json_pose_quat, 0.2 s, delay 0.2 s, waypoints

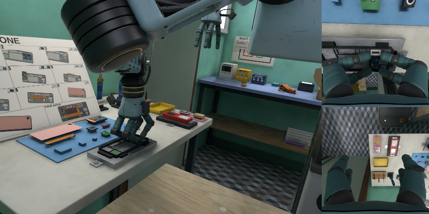R 355 -270 1122, 0 0 -100, 0 100 0, 112, tips 19 -66 131, 19 66 131, -19 66 131, -19 -66 131. L 366 147 835, -9 -4 -100, 2 -100 4, 16, tips 19 16 109, 19 -16 109, -19 -15 109, -19 15 109. Base. Camera -9 659 1119, 49 -83 -26, -84 -53 11
{"right": {"position": [0.355, -0.270, 1.122], "rotation": [0.001, 0.000, -1.000, -0.001], "gripper": 0.112, "thumb": [0.019, -0.066, 0.131], "index": [0.019, 0.066, 0.131], "middle": [-0.019, 0.066, 0.131], "ring": [-0.019, -0.066, 0.131]}, "left": {"position": [0.366, 0.147, 0.835], "rotation": [0.019, 0.999, 0.010, -0.043], "gripper": 0.016, "thumb": [0.019, 0.016, 0.109], "index": [0.019, -0.016, 0.109], "middle": [-0.019, -0.015, 0.109], "ring": [-0.019, 0.015, 0.109]}, "base": [0.000, 0.000, 0.000]}

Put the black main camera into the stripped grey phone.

{"right": {"position": [0.355, -0.271, 1.122]}, "left": {"position": [0.367, 0.147, 0.841], "rotation": [0.018, 0.999, 0.006, -0.044], "thumb": [0.019, 0.017, 0.109], "middle": [-0.019, -0.015, 0.108], "ring": [-0.019, 0.015, 0.108]}}
